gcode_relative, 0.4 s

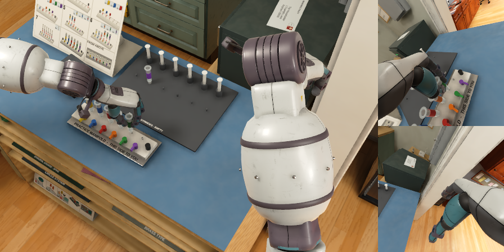R 792 -155 492, 0 0 -100, 100 0 0, 119, tips 21 -14 152, 30 130 154, 6 130 155. L 631 292 100, 1 0 -100, -92 38 -1, 5, tips 21 -44 153, 35 -69 155, 9 -69 154. Base. Camera 285 -440 1189, 36 44 -82, 76 -65 -2

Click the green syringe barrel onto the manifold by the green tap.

T2 G91 G1 X-0.7 Y0.2 Z-5.2 A-0.5 B-2.2 C0.0 S0.0
